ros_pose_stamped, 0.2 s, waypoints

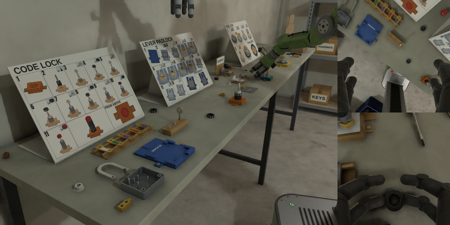R 376 -550 12, 54 -29 -79, -47 -88 0, 21, tips 18 -20 131, 18 18 130, -18 23 130, -18 -23 130. L 671 280 403, 0 0 -100, 31 -95 0, 126, tips 18 74 147, 18 -74 147, -18 -74 147, -18 74 147. Base. Camera 494 1205 455, 21 -90 -38, -97 -23 0
right_pose: {position: {x: 0.3761, y: -0.5501, z: 0.0121}, orientation: {x: 0.917, y: -0.229, z: 0.316, w: 0.081}}
right_gripper: {position: 0.0213}
right_thumb: {thumb_x: 0.0184, thumb_y: -0.0198, thumb_z: 0.1310}
right_index: {index_x: 0.0184, index_y: 0.0176, index_z: 0.1305}
right_middle: {middle_x: -0.0184, middle_y: 0.0233, middle_z: 0.1304}
right_ring: {ring_x: -0.0184, ring_y: -0.0229, ring_z: 0.1302}
left_pose: {position: {x: 0.6705, y: 0.2797, z: 0.4035}, orientation: {x: -0.988, y: -0.155, z: -0.003, w: 0.002}}
left_gripper: {position: 0.1261}
left_thumb: {thumb_x: 0.0184, thumb_y: 0.0740, thumb_z: 0.1466}
left_index: {index_x: 0.0184, index_y: -0.0741, index_z: 0.1465}
left_middle: {middle_x: -0.0184, middle_y: -0.0741, middle_z: 0.1465}
left_ring: {ring_x: -0.0184, ring_y: 0.0741, ring_z: 0.1465}
base: {forward: 0.0000, left: 0.0000, turn_left: 0.000}

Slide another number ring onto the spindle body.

right_pose: {position: {x: 0.3757, y: -0.5491, z: 0.0098}, orientation: {x: 0.917, y: -0.230, z: 0.315, w: 0.080}}
right_gripper: {position: 0.0143}
right_thumb: {thumb_x: 0.0184, thumb_y: -0.0168, thumb_z: 0.1305}
right_index: {index_x: 0.0184, index_y: 0.0126, index_z: 0.1305}
right_middle: {middle_x: -0.0184, middle_y: 0.0239, middle_z: 0.1306}
right_ring: {ring_x: -0.0184, ring_y: -0.0235, ring_z: 0.1304}
left_pose: {position: {x: 0.6707, y: 0.2793, z: 0.4036}, orientation: {x: -0.988, y: -0.155, z: -0.003, w: 0.002}}
base: {forward: 0.0001, left: 0.0000, turn_left: 0.000}
